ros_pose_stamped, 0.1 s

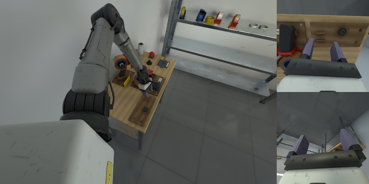R 596 -165 423, 7 9 -99, -98 -16 -8, 94. L 266 547 116, 23 -18 -96, -63 -78 0, 51. Base. Head 86 54. Camera 165 73 788, 4 58 -81, 100 -7 0
right_pose: {position: {x: 0.5962, y: -0.1649, z: 0.4226}, orientation: {x: -0.762, y: 0.645, z: 0.005, w: 0.058}}
right_gripper: {position: 0.0940}
left_pose: {position: {x: 0.2662, y: 0.5471, z: 0.1163}, orientation: {x: 0.932, y: -0.332, z: 0.139, w: 0.049}}
left_gripper: {position: 0.0507}
base: {forward: 0.0000, left: 0.0000, turn_left: 0.000}
head: {pan: 1.500, tilt: 0.949}

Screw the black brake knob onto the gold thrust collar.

right_pose: {position: {x: 0.5963, y: -0.1649, z: 0.4227}, orientation: {x: -0.762, y: 0.645, z: 0.005, w: 0.058}}
left_pose: {position: {x: 0.2629, y: 0.5329, z: 0.1109}, orientation: {x: 0.905, y: -0.407, z: 0.114, w: 0.052}}
